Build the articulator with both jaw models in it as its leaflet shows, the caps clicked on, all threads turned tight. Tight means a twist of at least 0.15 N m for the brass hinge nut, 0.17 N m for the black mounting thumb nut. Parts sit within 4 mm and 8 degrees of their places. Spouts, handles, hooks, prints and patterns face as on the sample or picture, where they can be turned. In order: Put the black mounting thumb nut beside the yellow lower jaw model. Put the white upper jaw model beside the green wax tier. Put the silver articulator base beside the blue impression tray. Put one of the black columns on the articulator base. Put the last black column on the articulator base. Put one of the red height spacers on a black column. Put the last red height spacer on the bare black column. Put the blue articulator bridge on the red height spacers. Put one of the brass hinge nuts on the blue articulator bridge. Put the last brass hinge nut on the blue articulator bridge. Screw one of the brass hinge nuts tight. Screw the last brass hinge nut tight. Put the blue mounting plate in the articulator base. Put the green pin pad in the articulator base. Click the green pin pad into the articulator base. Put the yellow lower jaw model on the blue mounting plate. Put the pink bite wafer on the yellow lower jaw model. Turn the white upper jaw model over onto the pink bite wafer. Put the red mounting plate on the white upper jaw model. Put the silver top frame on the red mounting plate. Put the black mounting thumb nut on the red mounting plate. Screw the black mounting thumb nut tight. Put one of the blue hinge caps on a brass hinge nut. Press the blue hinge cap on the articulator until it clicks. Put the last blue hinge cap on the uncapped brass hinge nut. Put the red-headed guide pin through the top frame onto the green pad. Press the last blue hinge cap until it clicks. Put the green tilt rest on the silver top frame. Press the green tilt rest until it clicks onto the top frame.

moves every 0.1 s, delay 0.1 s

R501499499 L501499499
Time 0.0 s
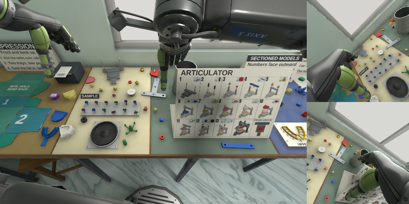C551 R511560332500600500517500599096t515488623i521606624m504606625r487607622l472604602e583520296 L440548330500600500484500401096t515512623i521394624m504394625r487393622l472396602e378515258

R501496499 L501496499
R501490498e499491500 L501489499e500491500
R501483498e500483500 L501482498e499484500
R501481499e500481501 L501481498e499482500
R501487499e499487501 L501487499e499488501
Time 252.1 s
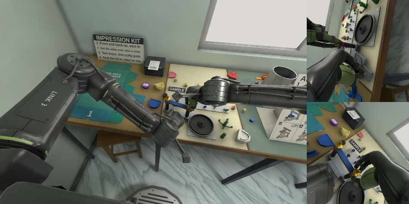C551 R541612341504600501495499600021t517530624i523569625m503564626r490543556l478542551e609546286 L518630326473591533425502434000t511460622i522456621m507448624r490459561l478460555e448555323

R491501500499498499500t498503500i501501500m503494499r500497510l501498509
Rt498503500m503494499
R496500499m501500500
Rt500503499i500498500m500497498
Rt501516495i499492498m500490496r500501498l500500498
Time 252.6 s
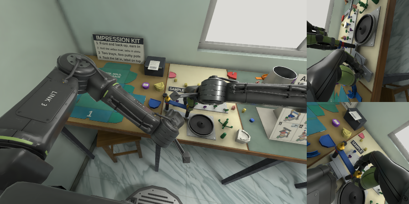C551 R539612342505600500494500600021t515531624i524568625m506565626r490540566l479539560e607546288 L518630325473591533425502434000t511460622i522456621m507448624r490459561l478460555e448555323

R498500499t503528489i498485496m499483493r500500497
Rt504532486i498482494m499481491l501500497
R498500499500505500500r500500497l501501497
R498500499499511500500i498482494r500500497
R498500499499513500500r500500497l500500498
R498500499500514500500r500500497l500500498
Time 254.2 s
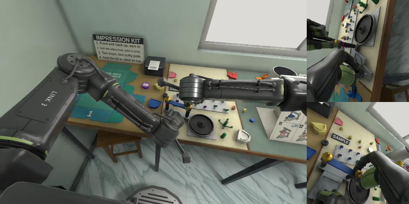C551 R539612342504600498551500586014t513534623i523560624m508566626r490542557l478542551e595549296 L518630325473591533425502434000t511460623i522457621m507448624r490459561l478460555e448555323

R499500499500511500500
R499500499500507500500
R499499499499506500500
R499500499499506500500
R499500499500505500500
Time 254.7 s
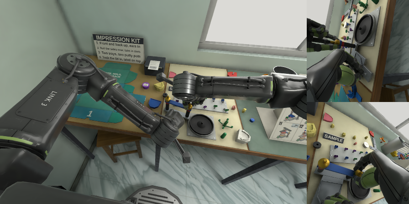C551 R539612342503600497566500575013t514535623i523560624m505566626r490542556l478542551e591550298 L518630325473591533425502434000t511460623i522457621m507448624r490459561l478460555e448555323

R499499499500505500500
R499500499499506500500 L495510498
R499500499499506500500
R499499499500498500500
Rt508529486m500476488r500501500
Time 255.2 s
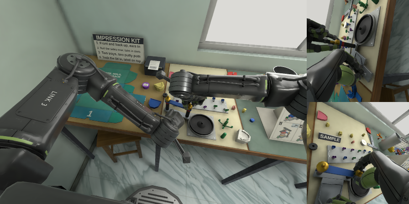C551 R539612342504600497571500570013t514535623i523560624m505566626r490542556l478542551e589550299 L518630325473591533425502434000t511460623i522457621m507448624r490459561l478460555e448555323

hold
hold
hold
hold
hold
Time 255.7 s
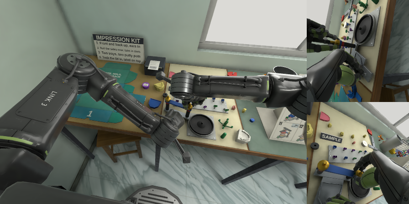C551 R539612342504600497568499573013t514535623i523560624m503566626r490543556l478542551e590550299 L518630325473591533425502434000t511461623i522457621m507448624r490459561l478460555e448555323

Rt506521491i500495498m502483492
Rt502506498i500499499m501495498
Rt500499500i500501500m499501500
Rt500497500i499503500m499503500 Li505489505
R499499500500501500500t500494500i500505501m499504500
Rt501491500i500508501m501504499r500498504l500499501
Rt501493501i501508501m502503499r500499504l501498505
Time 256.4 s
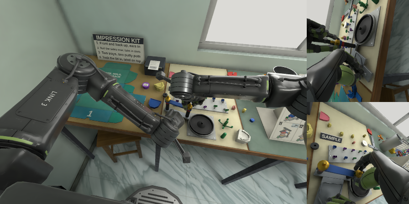C551 R539612342504600497569499573024t514529623i523566625m503571626r490542557l478541551e590550299 L518630325473591533425502434000t511460623i522457621m507448624r490459561l478460555e448555323

Ri501503501m503499500r500498507l500498504
Rm502497500
Rr500499505l500499505
Rr500500502
Rr500500502
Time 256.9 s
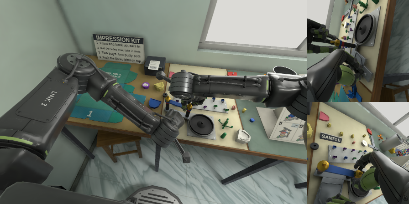C551 R539612342504600497569500572029t515525624i524569626m506569625r490540564l478539557e590550299 L518630326473591533425502434000t511460623i522457621m507448624r490459561l478460555e448555323

R500498499
R500493499
R499487500
R499479500
R498474500500498500500
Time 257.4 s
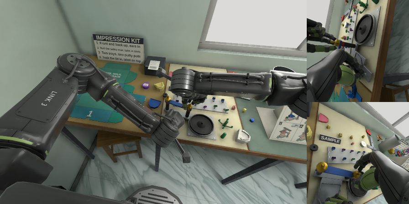C551 R539607342503600497569500572029t515525624i524569626m506569625r490540566l478539559e590548299 L518630325473591533425502434000t511460623i522457621m507448624r490459561l478460555e448555323

R497477500500493500500 Li504489505
R496485500500489500500
R496492502500485500500e509491495
R495496503500482500500
R494498502500481501500
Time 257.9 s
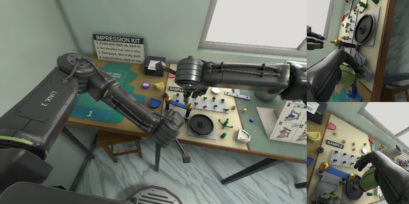C551 R537600343504600498554499584029t515525624i524569626m506569625r490540566l478539559e593543297 L518630326473591533425502434000t511460623i522457621m507448624r490459561l478460555e448555323

R494499502500481501500
R494498502501482500500
R494498502500482500500
R494498502500481501500
R494498502500481501500e510497493
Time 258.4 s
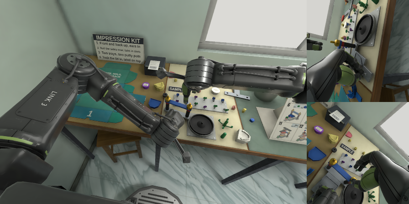C551 R534599344504600499521500598029t515525624i524569626m506569625r490540566l478539559e598543294 L518630326473591533425502434000t511461623i522457621m507448624r490459561l478460555e448555323

R494498502500481501500
R494498502500481501500
R494499502500482501500
R495498503500482500500
R494498503500481500500
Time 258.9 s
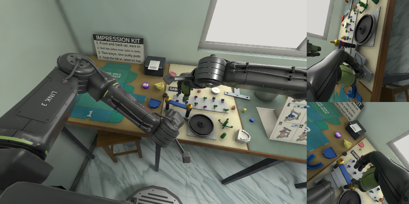C551 R531599346503600500482500598029t515525624i524569626m506569625r490540566l478539559e604543290 L518630326473591533425502434000t511461623i522457621m507448624r490459561l478460555e448555323

R494498502500481501500
R494498502500481501500e505499496
R494498502500481501500
R494498502500482500500
R494498503500482500500
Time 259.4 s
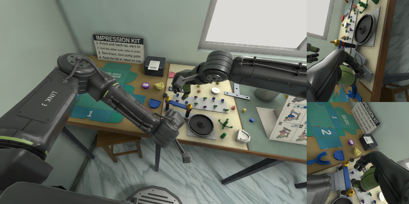C551 R528598347502600501448500586029t515525624i524569626m506569625r490540566l478539559e606543288 L518631326473591533425502434000t511461623i522457621m507448624r490459561l478460555e448555323

R493498503500481501500
R494499502500481501500
R494499502500481500500
R494498502500481500500
R494497502500481500500
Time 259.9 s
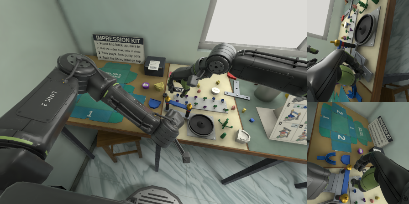C551 R526598349501600501424500565029t515525624i524569626m506569625r490540566l478539559e606545289 L518630326473591533425502434000t511461623i522457621m507448624r490459561l478460555e448555323

R494498502500481500500
R494498503500481500500
R494499503500481500500
R494499502500481500500e488506508
R494498502500481500500e486505509
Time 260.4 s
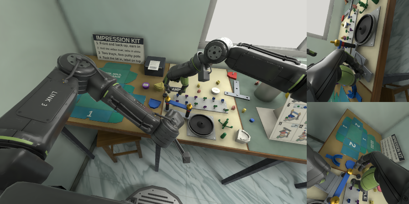C551 R523597350500600501406500534029t515525624i524569626m506569625r490540566l478539559e601549292 L518631325473591533425502434000t511461623i522457621m507448624r490459561l478460555e448555323

R494498503500481500500e483504511
R493499502500481500500
R494497502500481500500
R494497502500481500500
R494499502500481500500
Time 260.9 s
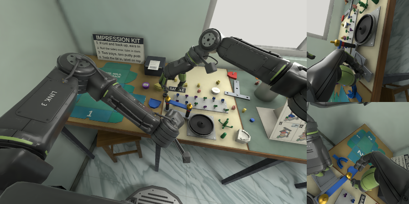C551 R520596352500600500400500498029t515525624i524569626m506569625r490540566l478539559e592551297 L518630325473591533425502434000t511461623i522457621m507448624r490459561l478460555e448555323

R494500502500483500500
R495505502500486500500
R497509501500490499500
R498510500500495499500
R499509500
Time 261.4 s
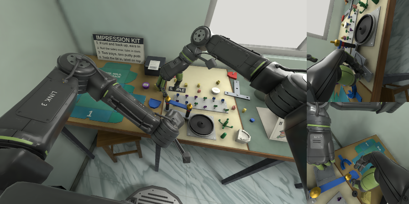C551 R518599352500600500404500472029t515525624i524569626m506569625r490540566l478539559e582554301 L518630325473591533425502434000t511461623i522457621m507448624r490459561l478460555e448555323

hold
hold
hold
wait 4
R500504500
R500509500500499500500
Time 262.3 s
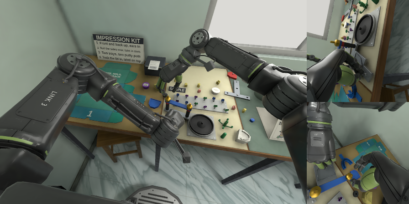C551 R518601353500600500404500472029t515525624i524569626m506569625r490540566l478539559e581555302 L518630325473591533425502434000t511461623i522457621m507448624r490459561l478460555e448555323

R499515500
R499519500500499500500e497506500
R499520500
R499516500
R499510499
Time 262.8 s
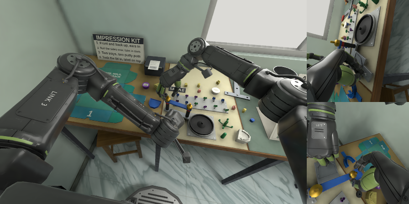C551 R518609353500600500404500471029t515525624i524569626m506569625r490540566l478539559e580558302 L518630325473591533425502434000t511461623i522457621m507448624r490459561l478460555e448555323

R500505499
hold
hold
Rt500505500i500494500m500495500
hold
